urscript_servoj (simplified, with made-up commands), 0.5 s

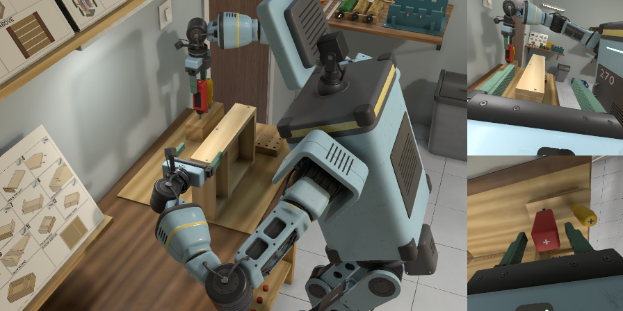R joints 126 34 -105 58 -77 89 -158, 637 -329 222, 0 0 -100, -1 -100 0, 70. L joints 55 63 -32 119 -29 51 -73, 407 159 307, -1 -100 0, -100 1 0, 105. Torso joints 436. Base. Camera -193 1407 1281, 30 -76 -58, -93 -37 0
right: servoj([2.2018, 0.5988, -1.8356, 1.0059, -1.3424, 1.5533, -2.7508])
right: rq_move(93)
left: servoj([0.9609, 1.1070, -0.5524, 2.0749, -0.5094, 0.8870, -1.2771])
left: rq_move(12)
set_torso([0.436])
set_base([0.000, 0.000, 0.0000])

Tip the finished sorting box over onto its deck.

right: servoj([2.3570, 0.8485, -1.8456, 1.3786, -1.3294, 1.6358, -2.6285])
left: servoj([0.9557, 1.1051, -0.5548, 2.0708, -0.5101, 0.8889, -1.2818])
set_torso([0.438])
